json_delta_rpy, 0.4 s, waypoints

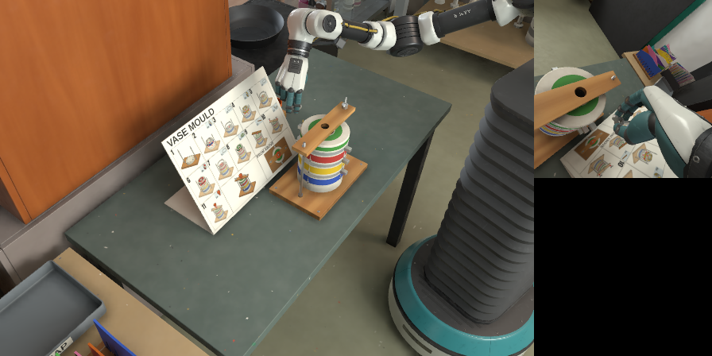R 530 -474 250, 7 -5 -100, 78 63 2, 8, tips 16 34 124, 24 57 126, 6 58 125, -10 43 56, -22 42 51. Base. Camera 1290 367 1148, -43 -54 -72, -79 62 0

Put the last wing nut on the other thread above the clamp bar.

{"arm": {"position": {"x": 47.7, "y": 91.0, "z": 15.7}, "rotation": {"roll": 1.6, "pitch": 1.7, "yaw": 17.6}, "grip": 0.00, "thumb": {"thumb_x": 1.0, "thumb_y": 12.0, "thumb_z": -4.0}, "index": {"index_x": -2.0, "index_y": -8.0, "index_z": -3.0}, "middle": {"middle_x": 0.0, "middle_y": -5.0, "middle_z": -2.0}, "ring": {"ring_x": -0.1, "ring_y": 0.3, "ring_z": -0.2}, "little": {"little_x": 0.6, "little_y": -0.8, "little_z": 0.5}}, "base": {"forward": 0.1, "left": 0.0, "turn_left": 0.0}}
